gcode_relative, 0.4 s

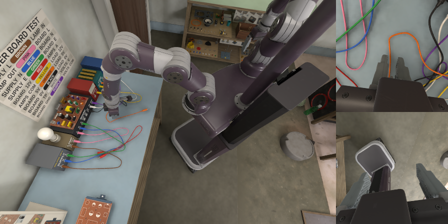R 189 -353 226, 0 0 -100, -35 -94 0, 94. L 320 535 60, 6 19 -98, 94 -33 -1, 19. Base. Camera -148 513 872, 35 -27 -90, -56 -83 4

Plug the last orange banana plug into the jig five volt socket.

T1 G91 G1 X0.2 Y0.3 Z0.1
T2 G91 G1 X-1.5 Y-12.8 Z3.2 A1.7 B-1.4 C-15.2 S19.0
